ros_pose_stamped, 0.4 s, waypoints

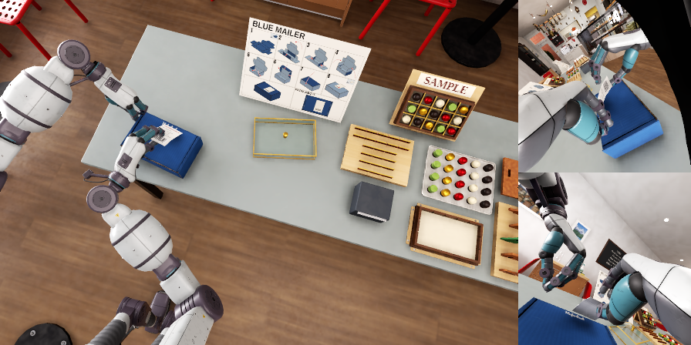R 679 96 968, 76 -20 -62, 58 -22 79, 23, tips 21 35 153, 30 78 154, 6 78 154. L 751 207 936, -4 -12 -99, 15 98 -12, 0, tips 20 -55 150, 34 -61 154, 5 -62 153. Base. Camera 375 -328 1936, 29 6 -96, 29 -96 2
right_pose: {position: {x: 0.6795, y: 0.0961, z: 0.9679}, orientation: {x: 0.729, y: 0.526, z: 0.277, w: 0.339}}
right_gripper: {position: 0.0230}
right_thumb: {thumb_x: 0.0212, thumb_y: 0.0347, thumb_z: 0.1527}
right_index: {index_x: 0.0297, index_y: 0.0780, index_z: 0.1544}
right_middle: {middle_x: 0.0061, middle_y: 0.0781, middle_z: 0.1545}
left_pose: {position: {x: 0.7507, y: 0.2072, z: 0.9359}, orientation: {x: -0.078, y: -0.995, z: 0.059, w: 0.015}}
left_gripper: {position: 0.0000}
left_thumb: {thumb_x: 0.0196, thumb_y: -0.0552, thumb_z: 0.1496}
left_index: {index_x: 0.0337, index_y: -0.0611, index_z: 0.1537}
left_middle: {middle_x: 0.0046, middle_y: -0.0619, middle_z: 0.1534}
base: {forward: 0.0000, left: 0.0000, turn_left: 0.000}

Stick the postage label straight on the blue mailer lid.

right_pose: {position: {x: 0.6779, y: 0.0959, z: 0.9611}, orientation: {x: 0.727, y: 0.530, z: 0.279, w: 0.337}}
right_gripper: {position: 0.0221}
right_thumb: {thumb_x: 0.0212, thumb_y: 0.0357, thumb_z: 0.1537}
right_index: {index_x: 0.0297, index_y: 0.0787, index_z: 0.1545}
right_middle: {middle_x: 0.0061, middle_y: 0.0776, middle_z: 0.1545}
left_pose: {position: {x: 0.7507, y: 0.2075, z: 0.9350}, orientation: {x: -0.078, y: -0.995, z: 0.059, w: 0.016}}
left_thumb: {thumb_x: 0.0193, thumb_y: -0.0487, thumb_z: 0.1512}
left_index: {index_x: 0.0319, index_y: -0.0644, index_z: 0.1551}
left_middle: {middle_x: 0.0054, middle_y: -0.0634, middle_z: 0.1546}
base: {forward: 0.0001, left: 0.0001, turn_left: 0.000}
